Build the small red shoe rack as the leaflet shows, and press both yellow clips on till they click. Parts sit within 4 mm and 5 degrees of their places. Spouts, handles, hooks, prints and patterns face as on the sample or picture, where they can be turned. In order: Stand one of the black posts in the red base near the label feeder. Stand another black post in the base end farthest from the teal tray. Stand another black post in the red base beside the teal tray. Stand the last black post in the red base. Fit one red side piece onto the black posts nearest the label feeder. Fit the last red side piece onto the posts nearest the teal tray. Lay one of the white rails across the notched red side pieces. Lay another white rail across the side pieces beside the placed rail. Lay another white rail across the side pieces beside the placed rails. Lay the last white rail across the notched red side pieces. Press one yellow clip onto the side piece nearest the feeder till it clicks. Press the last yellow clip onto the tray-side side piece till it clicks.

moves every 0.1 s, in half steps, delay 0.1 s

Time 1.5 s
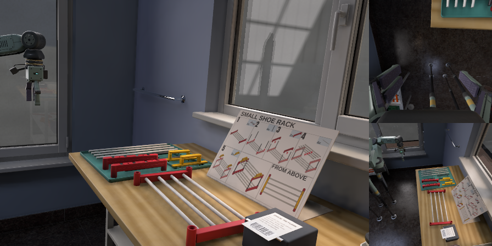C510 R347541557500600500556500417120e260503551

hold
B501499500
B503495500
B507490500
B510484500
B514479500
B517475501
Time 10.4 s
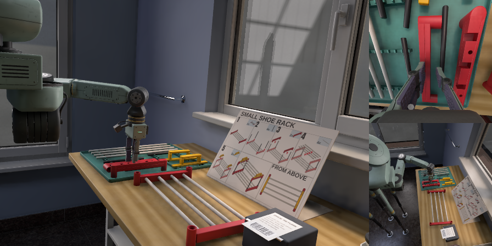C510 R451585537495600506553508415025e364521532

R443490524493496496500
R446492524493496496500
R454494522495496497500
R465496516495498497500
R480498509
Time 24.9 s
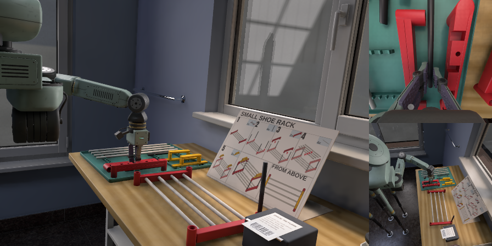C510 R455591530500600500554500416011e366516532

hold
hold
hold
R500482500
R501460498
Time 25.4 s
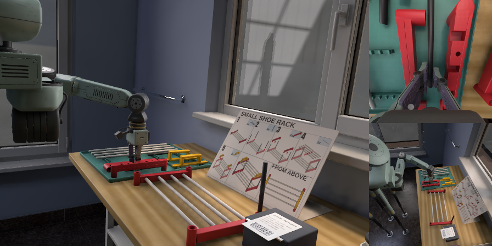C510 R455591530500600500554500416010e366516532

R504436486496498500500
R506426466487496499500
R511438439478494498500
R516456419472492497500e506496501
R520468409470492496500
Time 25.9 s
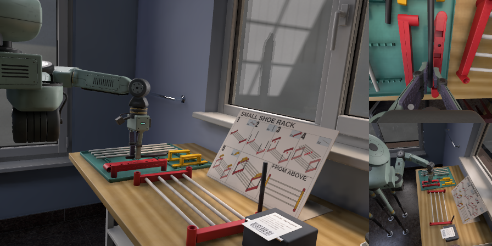C510 R456577525501600494555495417010e366511530

R519472414470492496500
R515478432474492496500
R511486451480494498500
R505492473
R502498489496500500500
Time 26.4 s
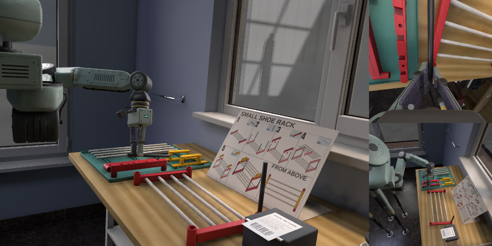C510 R461569505505595471561474425010e368513532

hold
hold
hold
R502500497
R510498487498498503500e515488502
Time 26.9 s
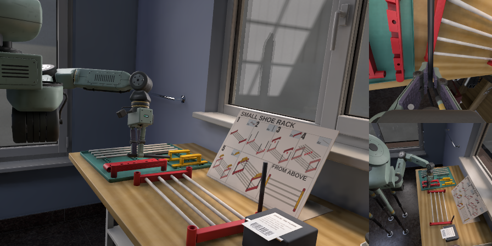C510 R461569502506594468561471426010e368514532

R518498474496498507500e534482506
R525496459492498509500e549480508
R530494446490496513500e562478509
R537492434487492518500e578478510
R545488422482490522500e591478508
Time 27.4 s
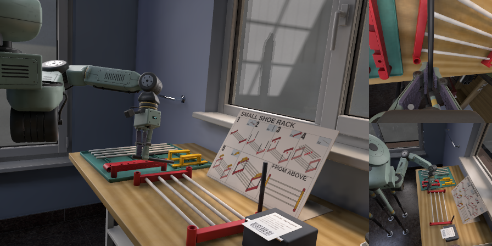C510 R467568494500593463565472429010e378510534

R547482409476486525500e598480503
R551474400471482529500e602486498
R556466384464476537500e607500497
R562458365452470546500e611520497
R564450354441464548500e599540499
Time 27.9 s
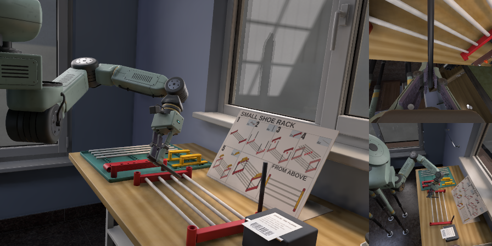C510 R482561465482575437583478450010e405505535

R566444355433462546500e580564503
R568442356430462542500e573582502
R567450370434470535500e569588497
R557462385444478527500e566586491
R547474409458484519500e558572486
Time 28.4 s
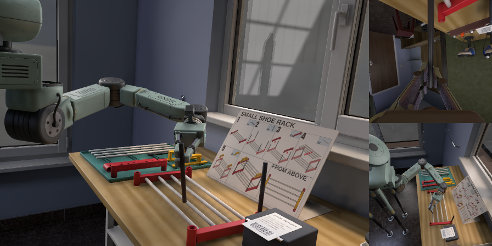C510 R500548428486520403599494485010e430521534

R534484436472490511500e544554485
R522492455483494506500e532534486
R512496477492498502500e516520493
Re507512497
hold
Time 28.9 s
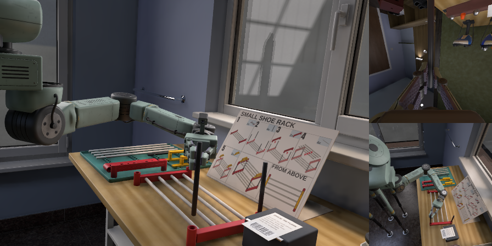C510 R507544415491500400600500491010e441534531

hold
R500500500
R500504500
R500522500499498502500
R500538500e499522502
R500540500e504520498
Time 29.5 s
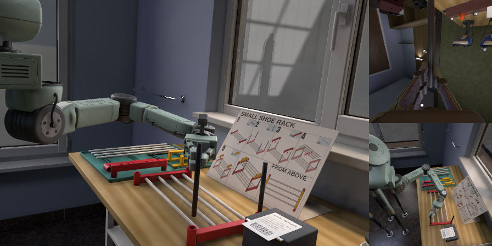C510 R507545415491501400600500491010e441536531

R500536500e504514498
R500534500
R500532500
R500538500
R501546498504500500500
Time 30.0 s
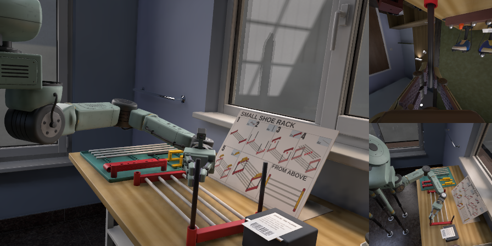C510 R507555415492499400600501492010e441541530

R502546497
R499542497
R501530498
hold
R502530497506500501500
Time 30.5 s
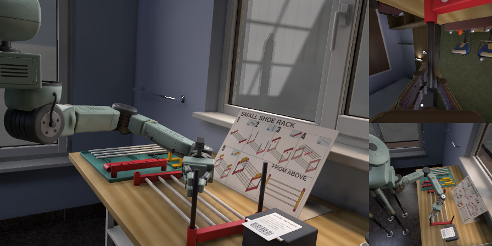C510 R507560415492499400600500492010e442545530

hold
R501526498
R503514499503500502500e503490499
R503504499502500501519
R502502501
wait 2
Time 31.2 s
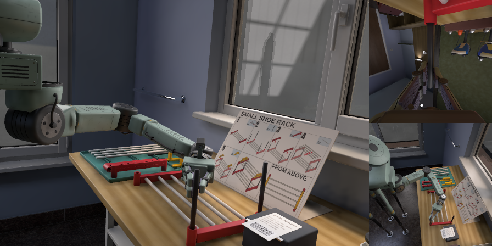C510 R507561415492499400600501492016e442544530

hold
hold
hold
hold
R502494520
R504490544502502501495
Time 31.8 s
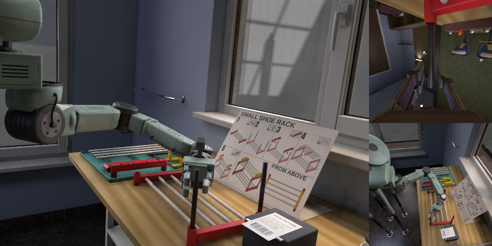C510 R507561415492500400600501492030e442543530

R500492574507504497500
R494496592512506491500e465458519
R486502601520510486500e465446516
R481508605525514485500e470442510
R480512607528516484500e473446507
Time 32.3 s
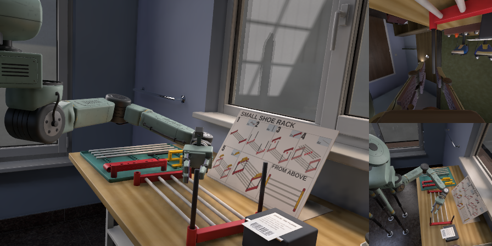C510 R505559435488509401599496487025e434535534

R478512606528516484500e471450506
R478510606526514483500e472452504
R478512606526514483500
R479514609529516483500
R479512609529516483500e479464499
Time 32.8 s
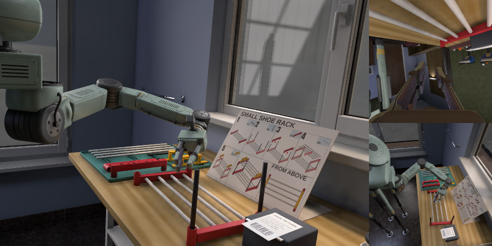C510 R499562463479536409595487473025e425522536

R478512610529516483500e478464498
R477512608528516484500e481464496
R479512609529516483500
R481510605529514483500
R479510609529514483500
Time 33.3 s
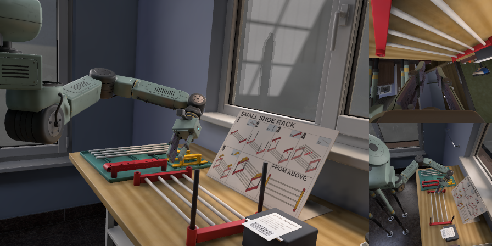C510 R493565492475561425588482456025e419514535

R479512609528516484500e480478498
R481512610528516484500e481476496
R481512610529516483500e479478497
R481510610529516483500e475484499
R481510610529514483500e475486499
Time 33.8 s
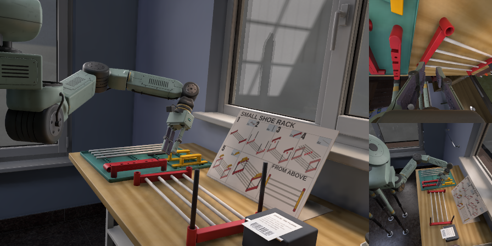C510 R487568521478581446579482441025e413509535

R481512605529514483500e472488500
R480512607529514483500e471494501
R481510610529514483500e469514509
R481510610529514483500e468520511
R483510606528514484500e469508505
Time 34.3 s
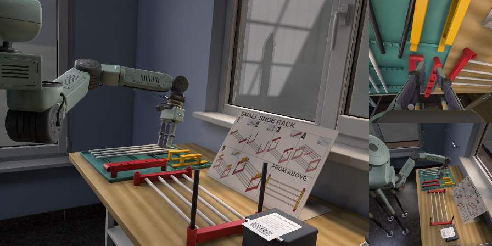C510 R481570550487595472568488428025e405508536

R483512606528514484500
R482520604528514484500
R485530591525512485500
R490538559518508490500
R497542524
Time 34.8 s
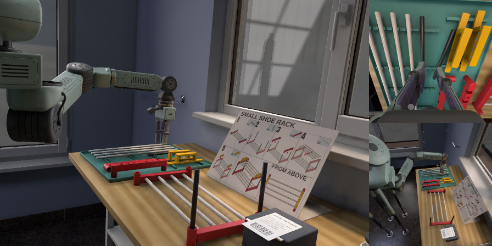C510 R476575577498600496558498418025e398511537

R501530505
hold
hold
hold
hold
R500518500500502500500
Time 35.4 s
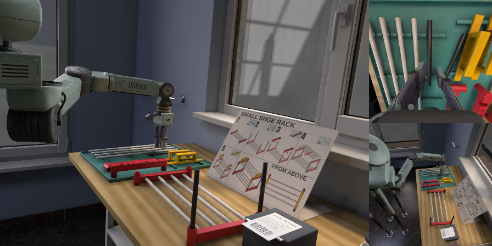C510 R476580580500600500556500417025e397514538

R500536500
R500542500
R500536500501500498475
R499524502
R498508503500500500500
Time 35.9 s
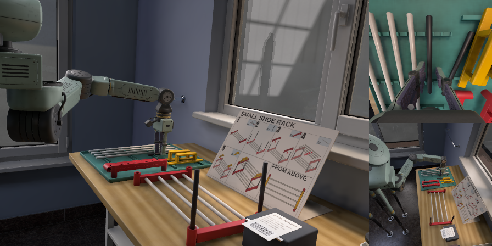C510 R476588580500600500556500417024e396518539

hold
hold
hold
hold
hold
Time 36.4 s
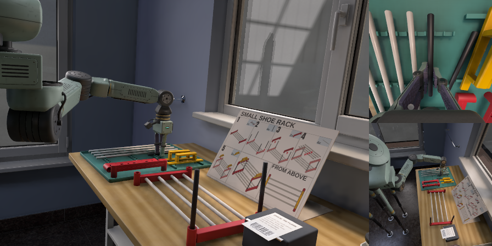C510 R476589581500600500556500417011e396518539

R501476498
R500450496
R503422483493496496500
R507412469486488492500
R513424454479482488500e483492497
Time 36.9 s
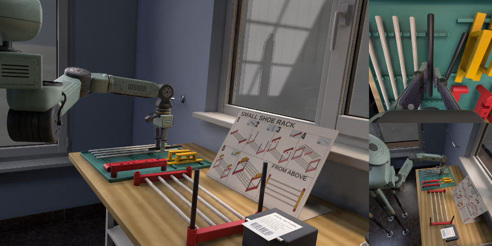C510 R476580579501600498557498418010e396514538

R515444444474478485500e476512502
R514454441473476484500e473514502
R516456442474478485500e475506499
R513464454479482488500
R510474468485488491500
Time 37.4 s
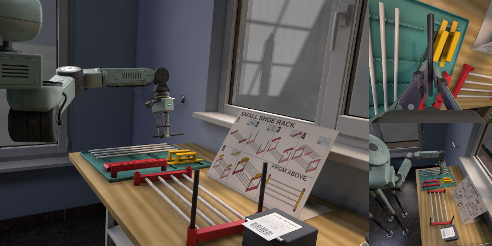C510 R480564565517596480569474433010e389514537

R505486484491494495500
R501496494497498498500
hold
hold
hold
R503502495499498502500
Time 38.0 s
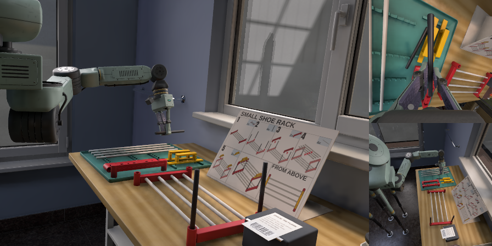C510 R481560561522594474572466439010e387514537

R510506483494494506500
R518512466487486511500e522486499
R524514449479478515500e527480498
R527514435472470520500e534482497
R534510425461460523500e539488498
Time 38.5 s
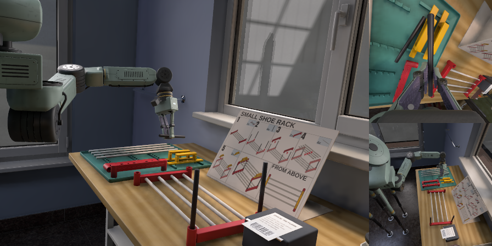C510 R485563554519593467580466450010e391512537

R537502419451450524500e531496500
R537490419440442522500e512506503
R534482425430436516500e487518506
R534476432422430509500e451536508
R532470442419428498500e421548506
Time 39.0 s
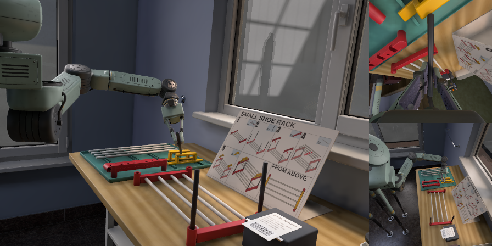C510 R495562533525572435596474508010e396512537

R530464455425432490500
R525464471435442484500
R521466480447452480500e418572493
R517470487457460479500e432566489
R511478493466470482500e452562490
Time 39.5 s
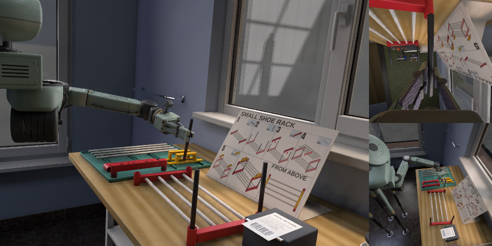C510 R503553522571519432569494572010e375527537

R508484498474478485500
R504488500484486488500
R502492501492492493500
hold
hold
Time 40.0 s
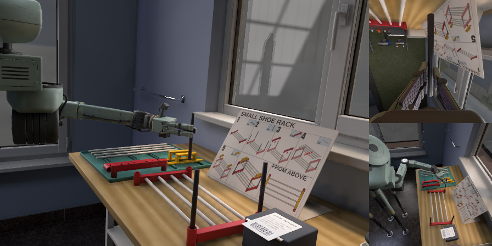C510 R505550521582500442558500582010e367540535

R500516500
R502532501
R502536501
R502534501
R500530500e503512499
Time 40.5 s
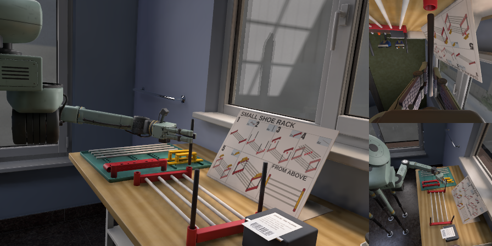C510 R505556522582500443557500582010e368544535

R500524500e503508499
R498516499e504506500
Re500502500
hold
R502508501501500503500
